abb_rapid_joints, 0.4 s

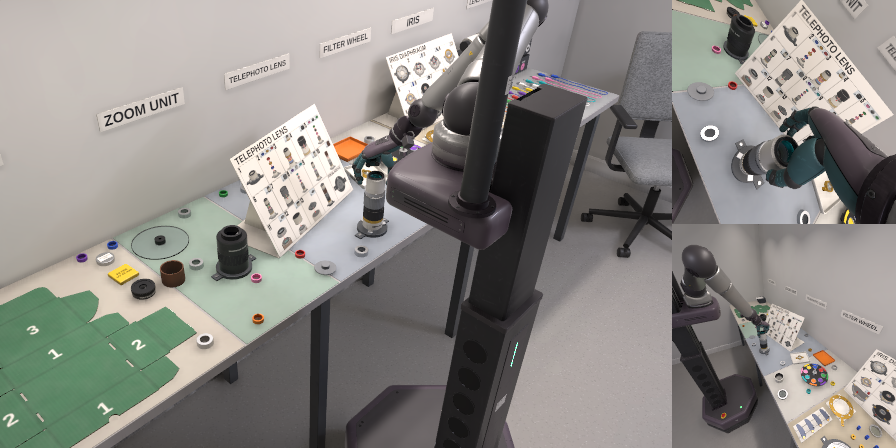R joints 76 68 40 120 134 0 134, 395 -118 168, -1 0 -100, 83 56 -1, 64, tips 15 6 124, 24 85 125, 6 85 125, -10 41 60, -22 40 55. Torso joints 911. Base. Camera -538 1065 1056, 55 -61 -57, -73 -69 3
MoveAbsJ [75.5,67.7,39.7,119.9,134.5,0.5,134.3], vmax, fine, tool0;
g_MoveTo 63.6;
Set_thumb [15.4,6.4,124.4];
Set_index [24.2,85.0,125.4];
Set_middle [5.7,84.9,125.0];
Set_ring [-9.8,41.2,60.4];
Set_little [-21.8,39.9,54.9];
Set_torso [910.5];
Set_base [0.0,0.0,0.0];

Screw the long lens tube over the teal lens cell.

MoveAbsJ [80.6,86.4,61.0,101.6,130.9,-53.2,89.3], vmax, fine, tool0;
g_MoveTo 63.0;
Set_thumb [15.3,7.3,124.4];
Set_index [24.2,85.3,125.3];
Set_middle [6.7,85.8,125.0];
Set_ring [-9.8,39.3,64.2];
Set_little [-21.5,39.0,58.6];
Set_torso [911.4];
Set_base [-0.1,-0.1,0.0];
